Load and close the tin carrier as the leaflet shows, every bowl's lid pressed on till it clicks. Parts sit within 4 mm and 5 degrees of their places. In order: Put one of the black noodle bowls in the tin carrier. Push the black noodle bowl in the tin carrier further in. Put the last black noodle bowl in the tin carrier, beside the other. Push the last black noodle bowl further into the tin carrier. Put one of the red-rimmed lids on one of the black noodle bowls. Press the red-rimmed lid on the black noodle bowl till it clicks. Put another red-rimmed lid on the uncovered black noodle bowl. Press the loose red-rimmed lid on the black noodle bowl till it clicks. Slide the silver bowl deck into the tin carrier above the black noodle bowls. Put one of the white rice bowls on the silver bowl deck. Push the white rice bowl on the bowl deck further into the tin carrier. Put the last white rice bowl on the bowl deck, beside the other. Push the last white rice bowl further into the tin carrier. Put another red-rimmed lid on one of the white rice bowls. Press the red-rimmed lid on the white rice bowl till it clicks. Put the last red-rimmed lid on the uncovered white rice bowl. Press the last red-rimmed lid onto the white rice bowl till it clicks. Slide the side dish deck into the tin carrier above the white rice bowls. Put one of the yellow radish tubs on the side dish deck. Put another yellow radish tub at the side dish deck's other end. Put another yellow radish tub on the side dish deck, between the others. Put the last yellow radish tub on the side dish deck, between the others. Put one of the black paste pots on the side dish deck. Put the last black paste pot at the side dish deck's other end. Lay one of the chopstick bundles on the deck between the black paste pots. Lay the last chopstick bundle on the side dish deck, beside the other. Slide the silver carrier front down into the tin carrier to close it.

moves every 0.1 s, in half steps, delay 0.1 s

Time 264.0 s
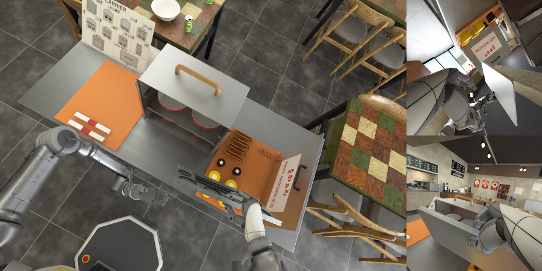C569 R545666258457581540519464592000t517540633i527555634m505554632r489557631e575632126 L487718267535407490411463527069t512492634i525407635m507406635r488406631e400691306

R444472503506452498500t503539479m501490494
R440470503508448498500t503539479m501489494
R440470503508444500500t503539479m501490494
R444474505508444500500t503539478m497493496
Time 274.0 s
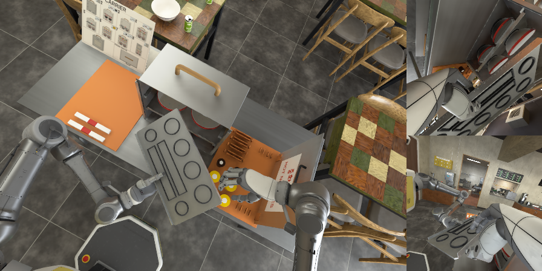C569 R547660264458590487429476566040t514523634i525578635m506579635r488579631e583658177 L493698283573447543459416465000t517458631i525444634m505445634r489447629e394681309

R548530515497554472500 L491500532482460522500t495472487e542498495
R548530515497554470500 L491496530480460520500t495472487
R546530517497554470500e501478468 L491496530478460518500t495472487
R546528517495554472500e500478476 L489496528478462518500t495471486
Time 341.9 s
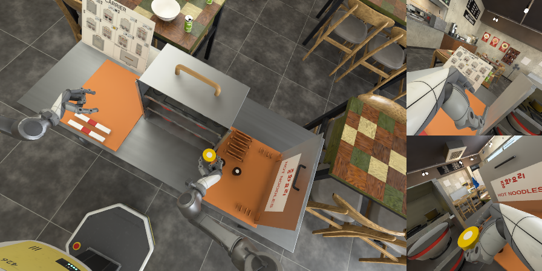C569 R541717306496544590599491509033t513516634i516582635m507549568r489547560e565652207 L419698353584546528532500405039t512488634i516410636m507453580r489457571e317626314

R447414559500510500500t501523496e472448587 Le504500502
R449420563500510498500t501523496e464440593
R455432569500510498500t501523496e454440595
R467450567500510500500t501523496e455456581
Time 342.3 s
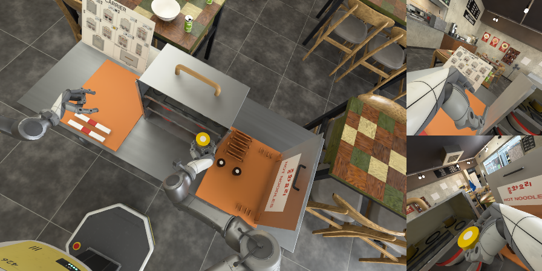C569 R531701319502543590600491502033t513516634i516582635m507549568r489547560e559643222 L419699353584546528532500405039t512488634i516410636m507453580r489457571e317626314

R479468556500508500500t501523496
R491484536502506500500t501523496
R498494516t501523496
R500498504t501523496
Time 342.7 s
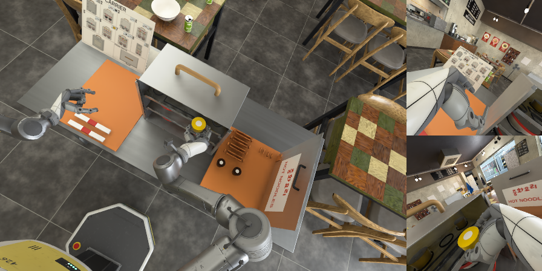C569 R526693331508543590599490496033t513516634i516581635m507549568r489547560e552637235 L419699353584545528532500405039t512488634i516410636m507453580r489457571e317626314

Rt501523496
R500496498500500500500t501523496
Rt501523496
R500498496t501523496
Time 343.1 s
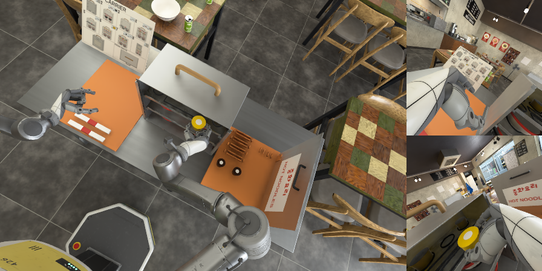C569 R526693332508543590599490496033t513516634i516581635m507549568r489547560e552637236 L419698353584545528532500405039t512488634i516410636m507453580r489457571e317626314

R504500506t501523496
R508500522t500523496
R513502544t500523496e479496528
R517504562502500498500t500523496e467484543
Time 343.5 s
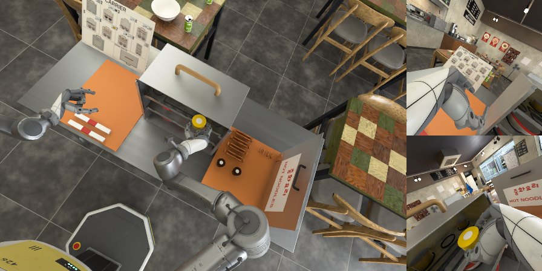C569 R527694334508543590599491496033t513516634i516581635m507549568r489547560e551637237 L419698353584545528532500405039t512488634i516410636m507453580r489457571e317626314

R519502574t500523496
R521502576502500498500t500523496
R523502576500500498500t500523496
R523504574500500498500t500523496
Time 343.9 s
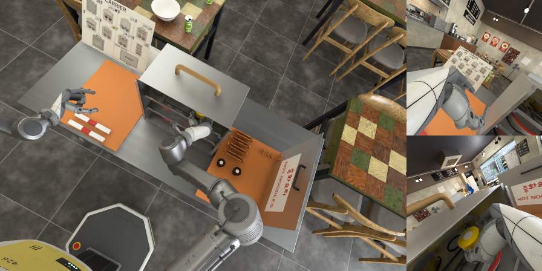C569 R530695349508542590599489496033t513516634i516581635m507549568r489547560e545636244 L419699353584546528532500405039t512488634i516410636m507453580r489457571e317626314

R521502572502500498500t500523496
R519504564502500498500t500523496
R515502554t500523496
R511502540t500523496
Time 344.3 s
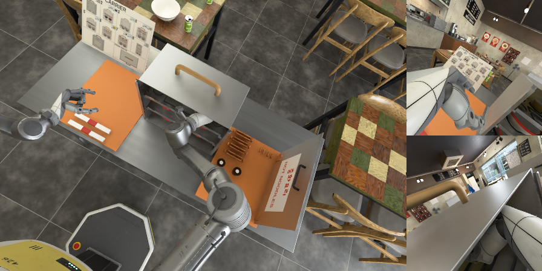C569 R535696365509541591599488495033t513516634i516581635m507549568r489547560e539640252 L419698353584546528532500405039t512488634i516410636m507453580r489457571e317626314

R508502526t500523496
R508506514t500523496
R506508508t500523496
R502508502t500523496
